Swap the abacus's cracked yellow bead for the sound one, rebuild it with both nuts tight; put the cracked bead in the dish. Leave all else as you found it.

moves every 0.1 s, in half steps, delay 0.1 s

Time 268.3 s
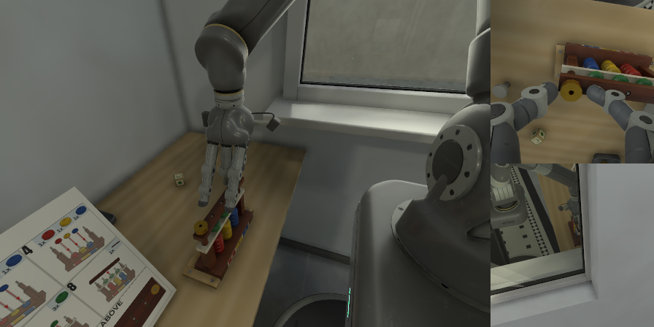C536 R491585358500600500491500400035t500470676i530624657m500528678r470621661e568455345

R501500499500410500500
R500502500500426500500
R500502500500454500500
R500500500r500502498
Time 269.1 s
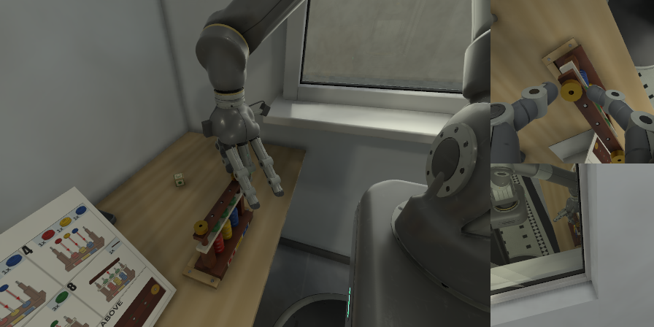C536 R491585358500600500555500416035t500470676i530624657m500528678r470622659e571459349

Rt500502500m500496499r500502498
Rt500501500m500499500
Rt500501500m500498500
Rt500507498i500497502m500490497r500501499
Rt500512496i500493506m500482494r500498502
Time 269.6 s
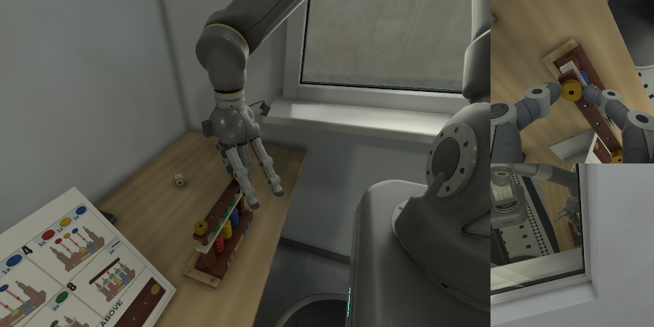C536 R491585358500600500554500416025t500474676i530624657m500522678r470621660e571459349

Rt500515495i500492506m500479492r500494505
Ri500492506r500492506
R500500500500520500500t500514495i500492506r500491506
R500500500500548500500i500492505m500480492r500493505
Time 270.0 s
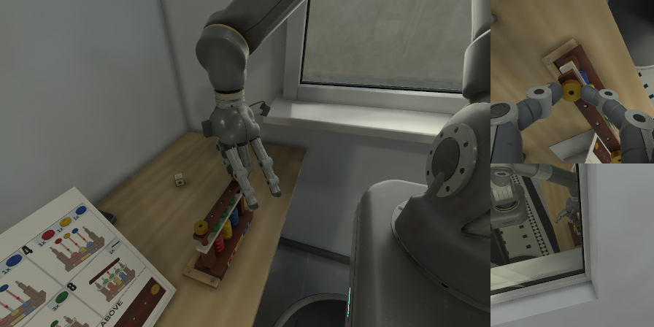C536 R491585358500600500553500415021t500476675i530615664m500520677r470614666e571458349

R500500500500574500500i500492505r500492505e486486485
R497500500500592500500i500492505r500492505
R499500501500600500500i500492505
R500500500500602500500i500492505r500495502
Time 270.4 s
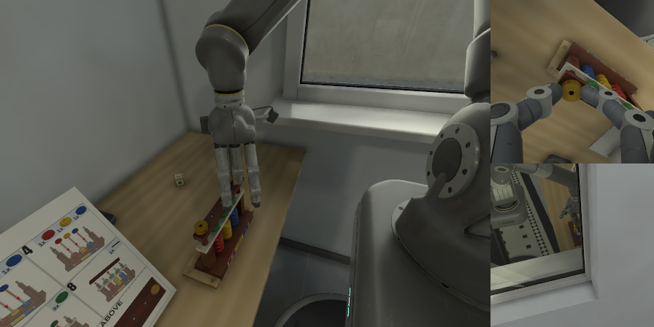C536 R491585358500600500496500400020t500476675i530605671m500520677r470604672e567454344

R500500500500604500500i500491504r500496502e479480473
R500500500500606500500r500496502
R500500500500606500500i500496502r500495502
R500500500500608500500
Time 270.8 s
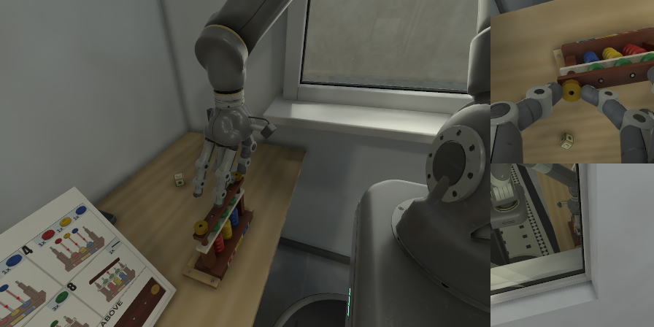C536 R491586358500600500425500434020t500476675i530595676m500520677r470599675e561450337

R500500500500608500500e476486473
R500500500500608500500r500498501
R501500501500608500500
R500500500500606500500
